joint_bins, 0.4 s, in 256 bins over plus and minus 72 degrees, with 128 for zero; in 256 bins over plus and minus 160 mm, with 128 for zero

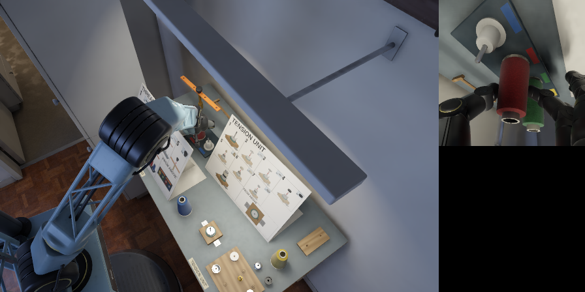R joints -2 42 34 110 -33 11 -101, 677 414 907, 25 42 -87, -91 41 -6, 39, tips 0 -29 175, 30 95 176, 0 33 177, -30 97 176. Torso joints 491. Base. Camera 419 -375 1982, 23 51 -83, 90 -44 -2

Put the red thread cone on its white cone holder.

127 128 127 128 128 128 128 40 128 128 128 128 128 128 128 128 128 128 128 128 128 128 128 128
